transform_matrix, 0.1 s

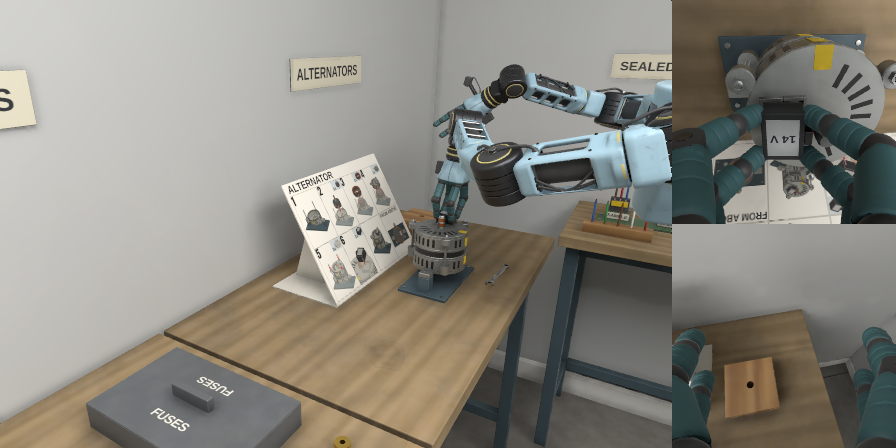R 626 -346 332, 77 -15 -62, -20 -98 0, 112, tips 19 -66 131, 19 66 131, -19 66 131, -19 -66 131. L 512 -26 169, 9 10 -99, 2 100 10, 25, tips 19 19 130, 19 -21 130, -19 -21 130, -19 20 131. Base. Camera 122 1113 565, 50 -80 -34, -85 -53 0
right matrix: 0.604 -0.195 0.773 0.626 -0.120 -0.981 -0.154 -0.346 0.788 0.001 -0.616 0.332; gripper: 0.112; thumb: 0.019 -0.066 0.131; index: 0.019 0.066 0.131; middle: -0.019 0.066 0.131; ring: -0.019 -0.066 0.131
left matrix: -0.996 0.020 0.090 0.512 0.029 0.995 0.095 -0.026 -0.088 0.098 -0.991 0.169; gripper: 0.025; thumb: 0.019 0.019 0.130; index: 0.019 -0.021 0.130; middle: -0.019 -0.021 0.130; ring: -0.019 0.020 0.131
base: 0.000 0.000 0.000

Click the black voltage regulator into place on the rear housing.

right matrix: 0.604 -0.195 0.772 0.626 -0.119 -0.981 -0.155 -0.346 0.788 0.001 -0.616 0.332; thumb: 0.019 -0.065 0.131; index: 0.019 0.065 0.131; ring: -0.019 -0.065 0.131
left matrix: -0.996 0.029 0.085 0.510 0.036 0.996 0.079 -0.028 -0.083 0.082 -0.993 0.168; gripper: 0.010; thumb: 0.019 -0.011 0.115; index: 0.019 0.026 0.094; middle: -0.019 0.026 0.095; ring: -0.019 -0.027 0.096
